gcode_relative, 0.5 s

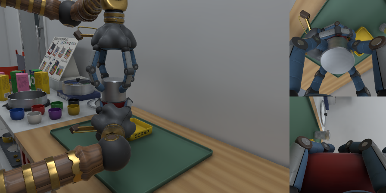R 634 0 113, 21 98 0, 68 -14 72, 23, tips 0 -23 171, 17 -2 170, -2 20 170, -16 1 171. L 623 -56 220, 0 -1 -100, -37 93 -1, 68, tips 0 44 178, 45 0 178, 0 -44 179, -43 0 179. Camera 490 -713 370, 33 91 -27, 94 -33 4

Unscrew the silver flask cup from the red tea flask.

T1 G91 G1 X0.0 Y-0.1 Z0.0 A0.0 B0.0 C0.0 S9.2
T1 M100 (middle) 0.1 0.5 1.4
T1 M100 (ring) -1.1 1.0 0.9
T2 G91 G1 X0.4 Y0.4 Z0.0 A0.2 B0.2 C51.7 S53.6
T2 M100 (index) -0.5 -0.9 -0.3
